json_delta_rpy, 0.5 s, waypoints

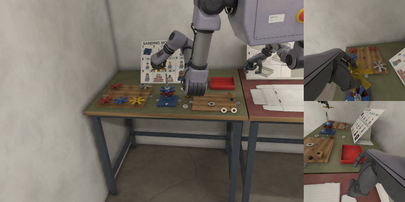R 483 -152 867, -34 22 -92, 62 78 -5, 21, tips 15 22 108, 23 71 109, 5 43 74, -11 40 66, -27 37 59. L 431 414 993, 42 -1 -91, 8 -100 4, 18, tips 14 -22 124, 22 -66 126, 5 -44 63, -12 -42 56, -28 -39 51. Base. Camera -894 457 1494, 88 1 -47, -4 -99 -10

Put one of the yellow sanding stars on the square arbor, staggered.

{"right": {"position": {"x": 0.0, "y": 0.3, "z": 0.0}, "grip": 0.22, "thumb": {"thumb_x": -0.5, "thumb_y": -0.8, "thumb_z": 0.3}, "index": {"index_x": 0.0, "index_y": 0.1, "index_z": 0.0}, "middle": {"middle_x": 0.0, "middle_y": 0.0, "middle_z": 0.1}, "ring": {"ring_x": -0.2, "ring_y": 0.3, "ring_z": -0.7}, "little": {"little_x": -0.3, "little_y": 0.4, "little_z": -0.3}}, "left": {"position": {"x": -22.2, "y": -41.7, "z": -10.3}, "rotation": {"roll": -0.3, "pitch": 0.7, "yaw": 18.8}, "grip": 0.03, "thumb": {"thumb_x": 3.1, "thumb_y": -17.0, "thumb_z": -3.5}, "index": {"index_x": -1.5, "index_y": 16.2, "index_z": -4.8}, "ring": {"ring_x": 0.2, "ring_y": 0.4, "ring_z": 0.3}, "little": {"little_x": 0.2, "little_y": -0.1, "little_z": -0.1}}}
